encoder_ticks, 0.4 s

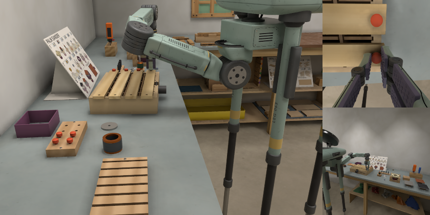R joints 9 110 77 105 68 95 -99, 411 -422 102, -1 -3 -100, -32 -95 3, 16. Torso joints 595. Base. Camera 794 921 455, -28 -88 -38, -95 31 -1
2152,3296,2922,3248,2819,3132,919,16,595,0,0,2048

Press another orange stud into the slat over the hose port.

2151,3283,2940,3258,2834,3117,918,0,595,0,0,2048
